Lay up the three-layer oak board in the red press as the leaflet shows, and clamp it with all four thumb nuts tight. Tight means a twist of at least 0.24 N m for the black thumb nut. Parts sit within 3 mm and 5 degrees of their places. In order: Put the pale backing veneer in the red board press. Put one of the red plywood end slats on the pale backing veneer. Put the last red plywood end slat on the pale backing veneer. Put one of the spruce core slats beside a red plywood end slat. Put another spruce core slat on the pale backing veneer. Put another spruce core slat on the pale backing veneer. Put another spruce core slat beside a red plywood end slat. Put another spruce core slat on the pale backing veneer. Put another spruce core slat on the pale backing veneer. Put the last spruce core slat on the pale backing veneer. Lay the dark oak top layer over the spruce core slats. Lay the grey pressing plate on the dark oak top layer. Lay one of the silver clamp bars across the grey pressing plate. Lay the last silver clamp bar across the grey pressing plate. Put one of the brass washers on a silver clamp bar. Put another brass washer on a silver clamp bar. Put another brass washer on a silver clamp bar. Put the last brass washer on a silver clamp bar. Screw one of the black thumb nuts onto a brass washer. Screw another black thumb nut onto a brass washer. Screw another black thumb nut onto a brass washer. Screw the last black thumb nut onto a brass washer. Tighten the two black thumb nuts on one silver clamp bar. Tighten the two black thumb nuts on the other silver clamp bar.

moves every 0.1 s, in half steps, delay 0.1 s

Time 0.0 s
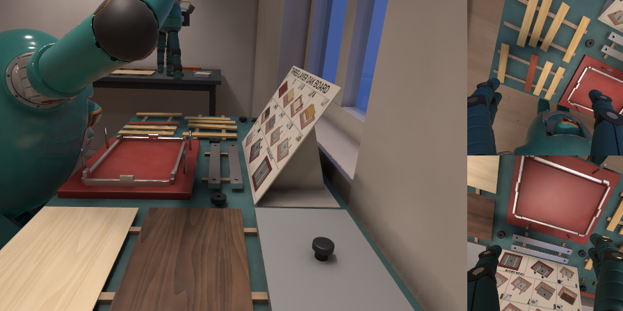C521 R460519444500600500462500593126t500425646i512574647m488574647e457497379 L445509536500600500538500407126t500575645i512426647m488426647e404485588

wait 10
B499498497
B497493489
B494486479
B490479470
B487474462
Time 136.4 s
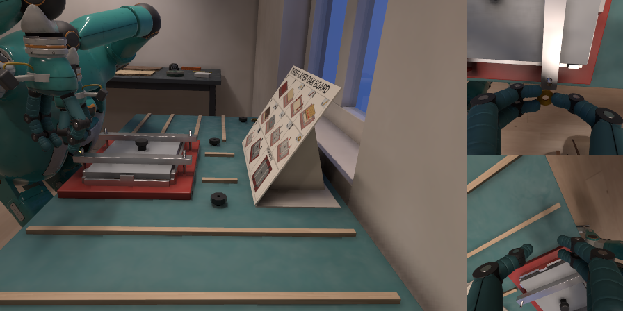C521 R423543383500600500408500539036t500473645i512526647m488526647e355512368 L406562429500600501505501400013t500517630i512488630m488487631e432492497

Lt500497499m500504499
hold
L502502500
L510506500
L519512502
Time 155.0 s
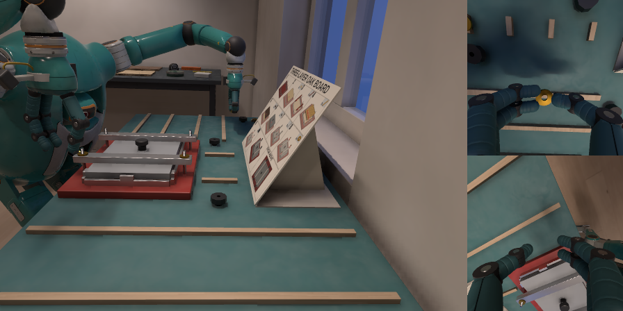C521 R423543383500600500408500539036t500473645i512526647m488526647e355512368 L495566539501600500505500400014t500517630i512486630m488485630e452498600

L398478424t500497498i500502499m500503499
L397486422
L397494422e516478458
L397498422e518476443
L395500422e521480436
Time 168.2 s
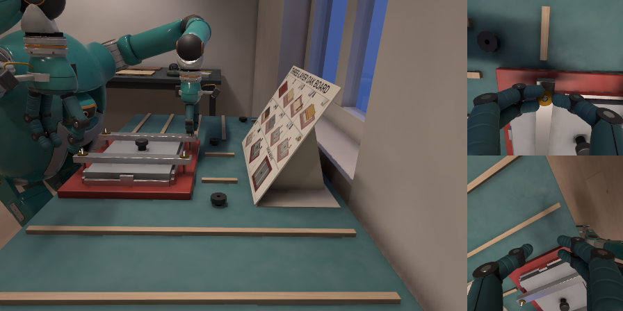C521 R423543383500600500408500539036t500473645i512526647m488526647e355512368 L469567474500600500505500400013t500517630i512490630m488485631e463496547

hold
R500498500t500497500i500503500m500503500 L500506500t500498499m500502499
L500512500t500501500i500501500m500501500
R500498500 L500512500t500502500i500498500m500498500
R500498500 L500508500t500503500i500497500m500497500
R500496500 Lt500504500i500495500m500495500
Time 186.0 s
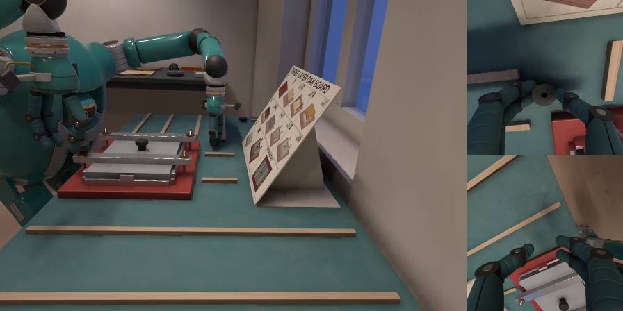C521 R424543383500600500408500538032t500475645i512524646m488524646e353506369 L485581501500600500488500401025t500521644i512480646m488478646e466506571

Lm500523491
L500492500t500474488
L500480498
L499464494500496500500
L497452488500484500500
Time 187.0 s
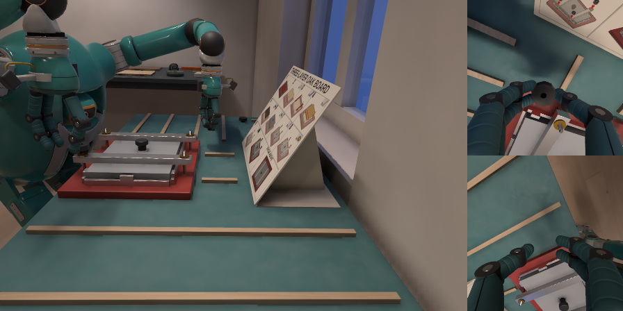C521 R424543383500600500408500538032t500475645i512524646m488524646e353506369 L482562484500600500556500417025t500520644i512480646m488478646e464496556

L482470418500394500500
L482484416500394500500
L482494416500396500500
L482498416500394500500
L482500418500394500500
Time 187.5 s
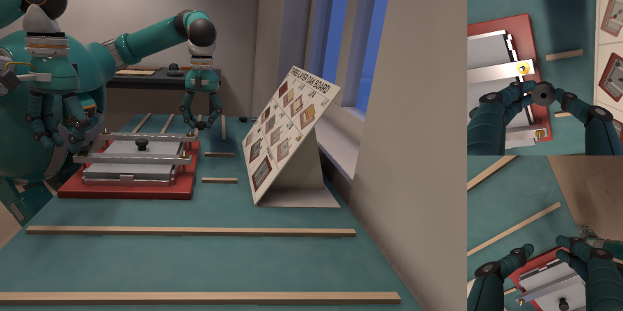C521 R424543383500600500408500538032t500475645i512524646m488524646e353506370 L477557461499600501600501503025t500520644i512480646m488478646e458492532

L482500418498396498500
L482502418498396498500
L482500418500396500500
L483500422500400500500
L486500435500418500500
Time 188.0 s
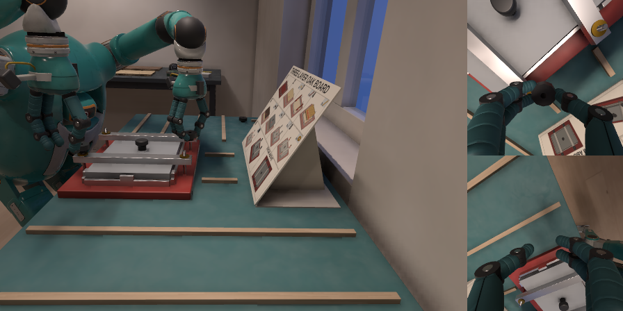C521 R424543383500600500408500538032t500475645i512524646m488524646e353506370 L472557438500600500552500585025t500520644i512480646m488478646e446497508

L490500455500440500500
L495500477498468498500
L500500492498490498500
hold
hold
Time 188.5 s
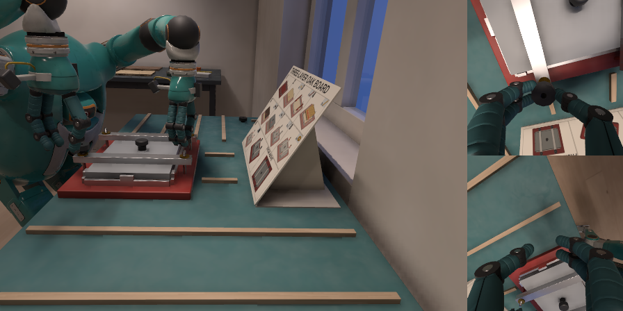C521 R424543383500600500408500538032t500475645i512524646m488524646e353506370 L471557432500600500526500597025t500520644i512480646m488478646e440501500

L500508500500492500500t500475489i500521491m500524491
L500514500500484500500
L502514502500482500500
L504510501500482500500
L500506502500480500500
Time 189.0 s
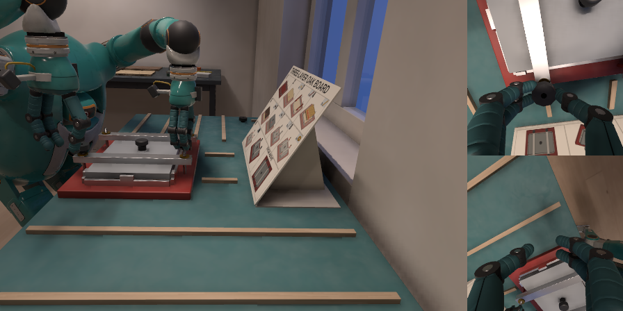C521 R424543383500600500408500538032t500475645i512524646m488524646e353506370 L471560432500600500514500599025t500521644i512480645m488478646e440502500

L494504501500480500500
L498502498500482500500
L499502496500482500500
L500506498500482500500
L500508502500482500500
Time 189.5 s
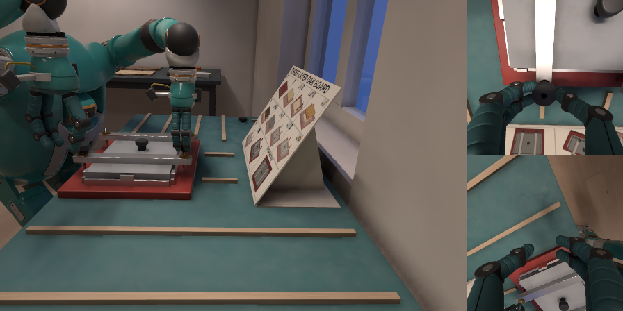C521 R424543383500600500408500538032t500475645i512524646m488524646e353506370 L470561431500600500495500600025t500521644i512480645m488478646e441502500

L500510502
L500510502
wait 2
L500502502
hold
L500502502502504500500
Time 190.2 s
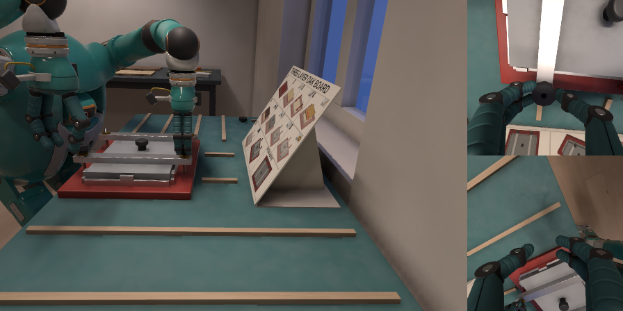C521 R424543383500600500408500538032t500475645i512524646m488524646e353506370 L470563432500600499491501600025t500521644i512480645m488478646e441502501

L502502502502534500500
L502502502502570500500
L502502500500596500500
R502500500 L502502500500608500500
L502502500500612500500
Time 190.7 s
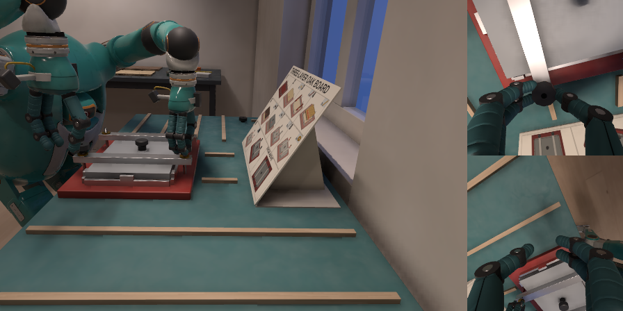C521 R424543383500600500408500538032t500475645i512524646m488524646e353506370 L471563432500600500546500589025t500521645i512480645m488478646e441504501

L502502498502614500500
L502502498502614498500
L501502496500612498500
L499502496500614500500
L499502496500614500500
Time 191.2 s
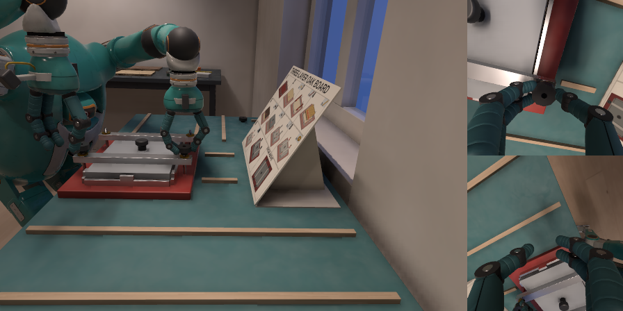C521 R424543383500600500408500538032t500475645i512524646m488524646e353506370 L471563431500600500600500491025t500521645i512480645m488478646e441506499

L497502497500612500500
L497502497500614500500
L495502497500614500500
L495502497498614500500
L493502497498614500500
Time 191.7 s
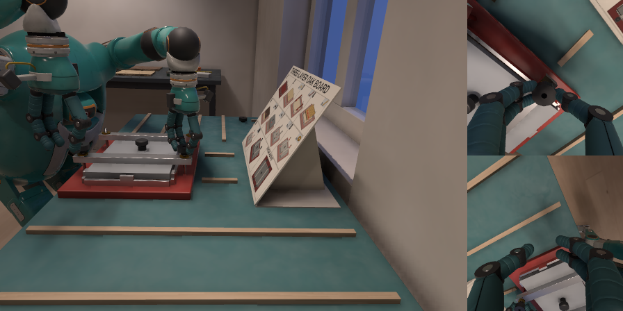C521 R424543383500600500408500538032t500475645i512524646m488524646e353506369 L471563431500600500549500413025t500521645i512481645m488479646e441507499

L494502499500614498500i500519493m500522492
L494502499500614500500
L494502499500614500500
L494502501500614500500e505496505
L495502503500614500500
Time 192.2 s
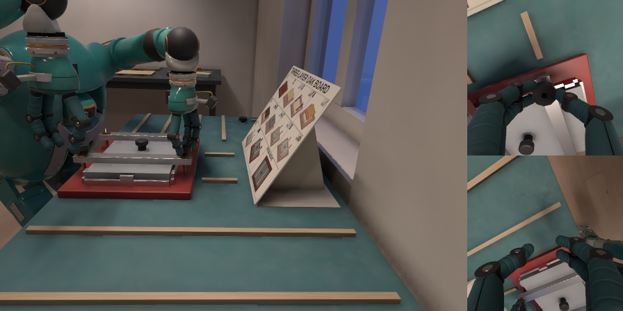C521 R424543383500600500408500538032t500475645i512524646m488524646e353506369 L470563431501600500447500415025t500521645i512480645m488479646e442507500

L495502503500614502500
L495502505500614502500
L497502505500614500500
L497502505500614500500
L499502504500612502500
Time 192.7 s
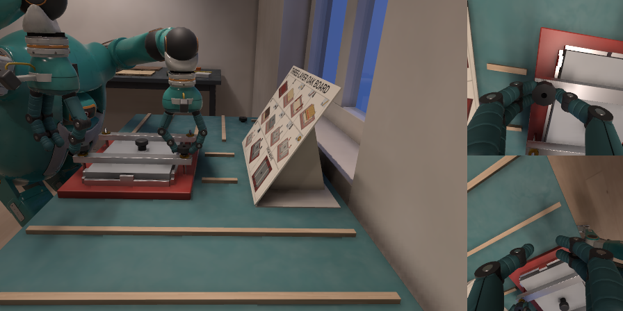C521 R424543383500600500408500538032t500475645i512524646m488524646e353506369 L470563431501600499402501518025t500521645i512480645m488478646e444508502

L499502504502610502500
L501502504502602500500
L501502504500586500500
L501502504500550500500
hold
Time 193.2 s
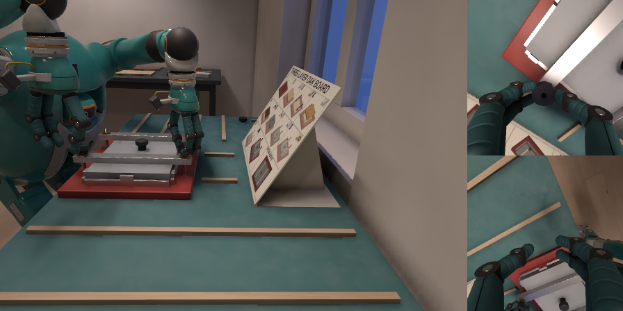C521 R424543383500600500408500538032t500475645i512524646m488524646e353506370 L470563431500600499446501584025t500521645i512480645m488478646e444509502

L501502504502502502500t500476489
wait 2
L501500504t500481493i500515495m500517494
Lt500494498i500505499m500506499
L501498504t500501500i500499500m500499500
L501494504t500502500i500498500m500498500
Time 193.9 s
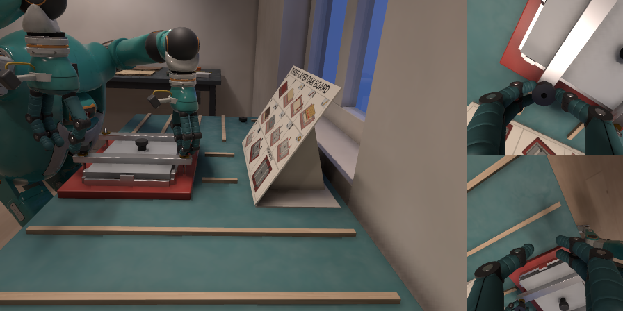C521 R424543383500600500408500538032t500475645i512524646m488524646e353506370 L470563431500600500447500585026t500522645i512479646m488477647e444509501

L501472506t500503500i500498500m500498500
L501452512t500504500i500497500m500497500
L502456536t500506500i500496499m500496499
L503474561i500496500m500497500e556466582
L504482577m500498500e557464596
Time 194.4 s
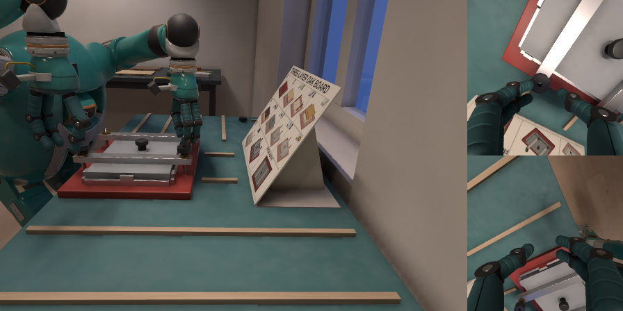C521 R424543383500600500408500538032t500475645i512524646m488524646e353505370 L471554439500600500447500585039t500528645i512473646m488472646e450502511

L504482593500500500500t500502500e555472607
L505482609500498500500i500499500e552478618
L511480616500490500500
L519486619500480502500
L531490616500464502500
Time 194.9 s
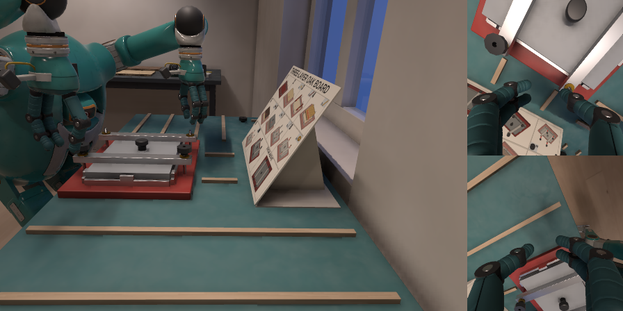C521 R424543383500600500408500538032t500475645i512524646m488524646e353506370 L473550465501600499442501582042t500530645i512472646m488471647e462496543

L542492612500448502500
L555496607502432502500e501494592
L563498603502420502500e495490581
L566498598500414502500
L568500598500412502500
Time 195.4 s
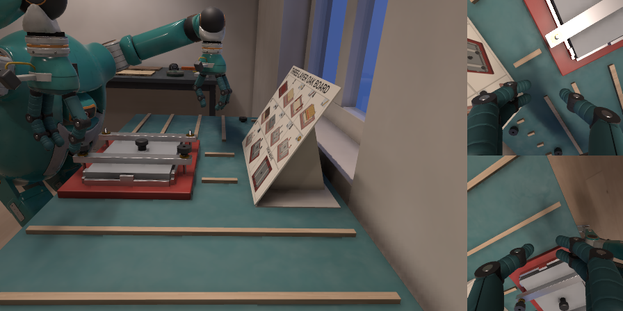C521 R424543383500600500408500538032t500475645i512524646m488524646e353506370 L486548495500600500406500534042t500530645i512472646m488471647e463494568

L571506595500412500500
L573508591500412500500
L576518580500410500500e496506528
L584532566502410500500e500510508
L590546546502412500500
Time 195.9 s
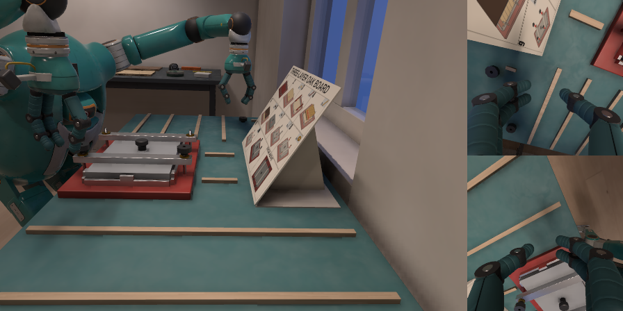C521 R424543383500600500408500538032t500475645i512524646m488524646e353506370 L507552520500600500413500451042t500530645i512472646m488471647e462497579

L593558533500412500500
L593564525500414500500
L590566520500418498500
L575556515502432498500
L555542511502450498500
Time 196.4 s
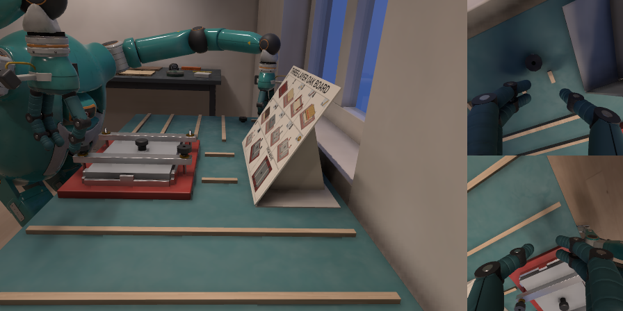C521 R424543383500600500408500538032t500475645i512524646m488524646e353506370 L531568529499600500475500403042t500530645i512471646m488471647e467509564

L531522502500474498500
L510508498
hold
hold
L502520500
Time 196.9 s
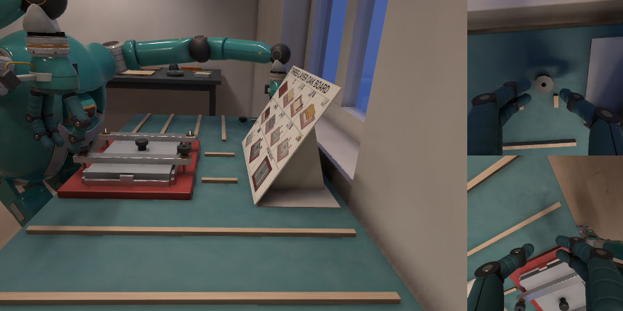C521 R424543383500600500408500538032t500475645i512524646m488524646e353506370 L537572530500600500492500400042t500530645i512471646m488471647e468512558

L502538500502504500500
L502542500
L500536500500502500500
L500520500
hold
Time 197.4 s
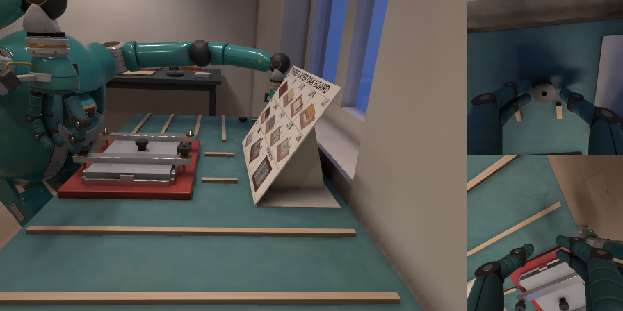C521 R424543383500600500408500538032t500475645i512524646m488524646e353506369 L537581530500600500490500400042t500530645i512471646m488471647e468517558

L500500500
hold
Lt500497500i500503500m500504500
Lt500489500i500510500m500511500
Lt500494499i500504500m500505499
Lt500499500m500502500
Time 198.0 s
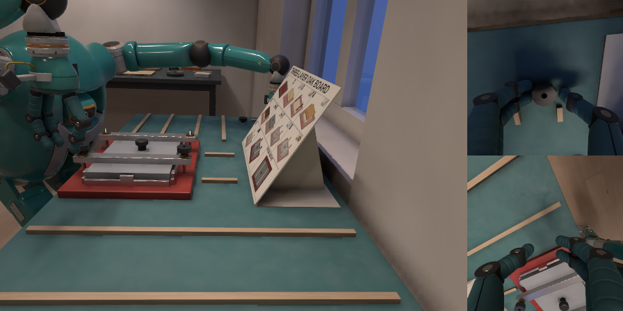C521 R424543383500600500408500538032t500475645i512524646m488524646e353506370 L537581530500600500490500400030t500524645i512477646m488477647e468517558

Lt500498500i500502500m500503500
Lt500486496i500510497m500512497
Lt500476490i500518494m500519493
Lt500473487i500521492m500522491
L500498500t500474488
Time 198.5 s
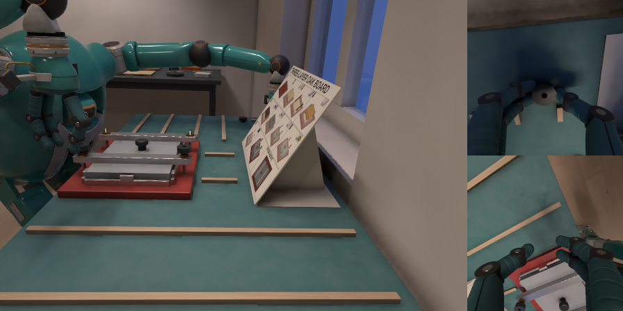C521 R424543383500600500408500538032t500475645i512524646m488524646e353506370 L537581530500600500490500400025t500521644i512479646m488479646e468517558

L500490500m500522492
L500480500t500477490i500519493m500521492
L492464500500498500500t500483494i500514496m500516495
L481452498500492500500
L460452494500484500500
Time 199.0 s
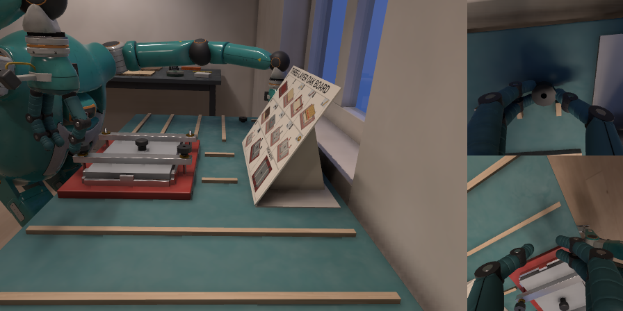C521 R424543383500600500408500538032t500475645i512524646m488524646e353506369 L536575530500600500492500400025t500521644i512479646m488479646e468512561

Re500500500 L439458491500476500500e484446567
L420456488500470500500t500480492i500515495m500517494
L401448484500462502500t500477491i500517494m500519493
L388446481498458502500t500475489i500519493m500521492
L382450476498454502500t500474488i500520492m500522491
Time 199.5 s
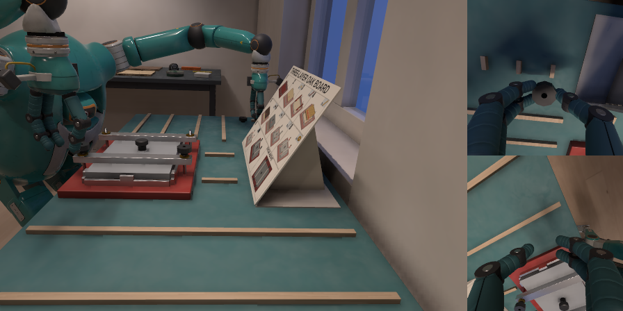C521 R424543383500600500408500538032t500475645i512524646m488524646e353506369 L512560526501600500524500403025t500521644i512479646m488479646e461497581

L381462468500452502500
L381476458500450502500e479464517
L381486452498450502500e484466503
L383494449498450502500
L382498447498450502500
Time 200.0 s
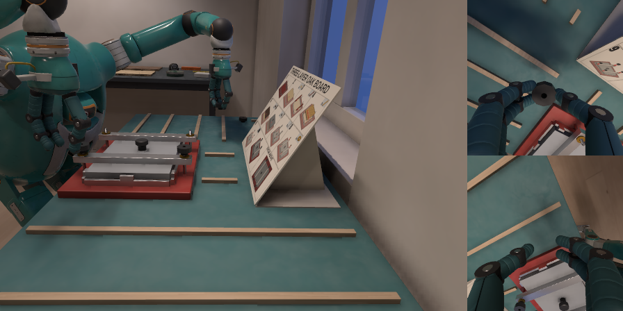C521 R424543383500600500408500538032t500475645i512524646m488524646e353506369 L482554516501600500561499421025t500521644i512479646m488479646e456488585

L382500445500448502500
L384500445500448502500e498468453
L382500445498448502500e494462444
L382500445498448502500e492460434
L382500445498450502500e488458425
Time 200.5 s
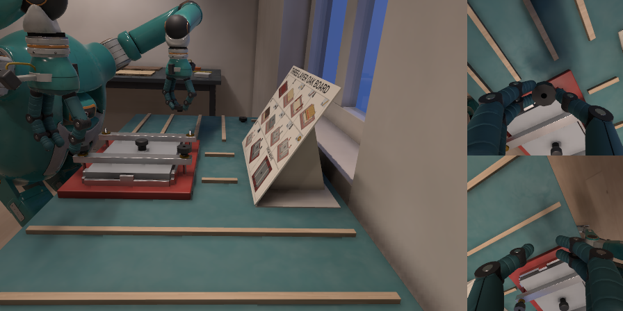C521 R424543383500600500408500538032t500475645i512524646m488524646e353506369 L450554501501600500591499459025t500521644i512479646m488479646e455479572

L384502445498450502500e484460414
L386502443500448502500e488474404
L392504435500448502500e492492393
L402510423498452502500e484500385
L419512419498458500500e473496391
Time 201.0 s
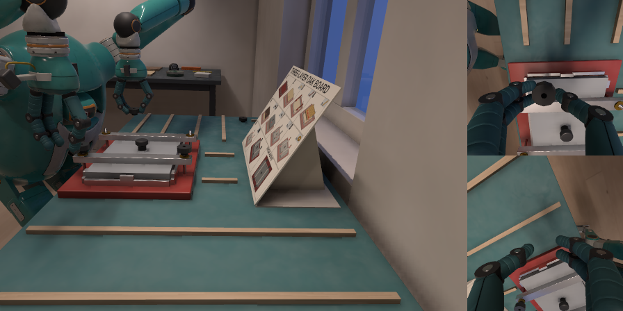C521 R424543383500600500408500538032t500475645i512524646m488524646e353506369 L419555485501600501600499506025t500521644i512479646m488479646e450472544

L444512430498468500500e469496413
L471508451498480502500e479498447
L489504478t500477490i500519493m500521492
L499502496498498500500t500483494i500514496m500516495
L502500500
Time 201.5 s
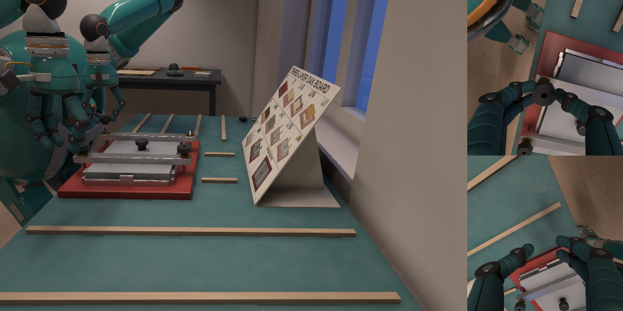C521 R424543383500600500408500538032t500475645i512524646m488524646e353506369 L408557471500600500596500526025t500521644i512479646m488479646e445472530

hold
L500502500500496500500
L500510500500488500500
L500514500500482500500
L502512500498480500500t500483494i500513496m500514495
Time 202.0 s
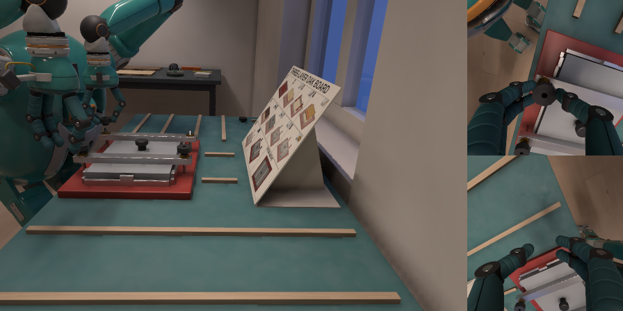C521 R424543383500600500408500538032t500475645i512524646m488524646e353506369 L408559471500600500595500532025t500522645i512479646m488480646e445472530

L500508502500478500500
L497504503500478500500
L496502501500480500500
L500502498500480500500
L501502496500478500500
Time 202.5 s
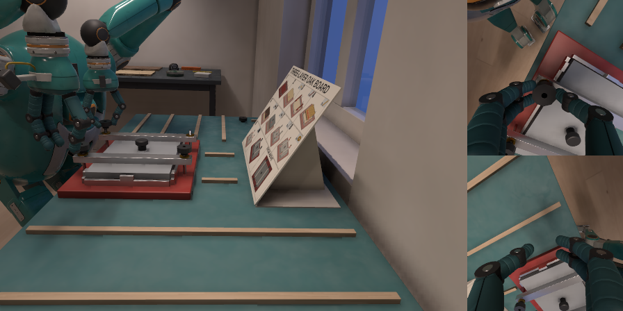C521 R424543383500600500408500538032t500475645i512524646m488524646e353506369 L408560471500600500586500551026t500522645i512479646m488479646e443470529

L502506500500478500500
L502510502500484500500t500482493m500515494
L502512502500492500500t500480492i500515495m500517494
L502510500t500478491i500517494m500519493
Lt500477490i500518493m500520492
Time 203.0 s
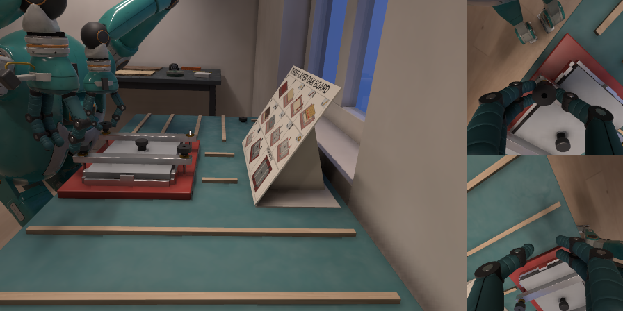C521 R424543383500600500408500538032t500475645i512524646m488524646e353506369 L408562471500600500578500563025t500521645i512479646m488479646e443470528

L502502500
hold
hold
L502502500500536500500
L502502500500574500500
L502502498500596500500
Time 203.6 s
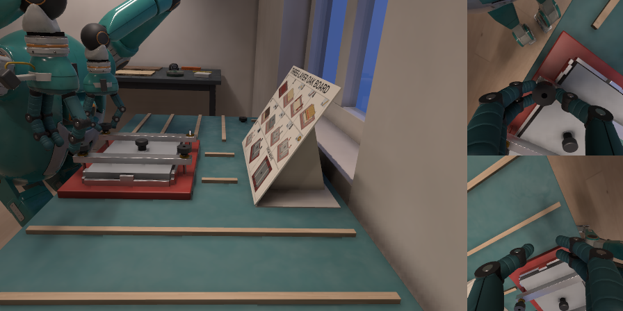C521 R424543383500600500408500538032t500475645i512524646m488524646e353506369 L408562471500600500592500540025t500521645i512479646m488480646e445473528

L502502498500608500500
L502502498500614498500
L502502498500614498500e520532496
L500502498500614500500
L500502498500614500500
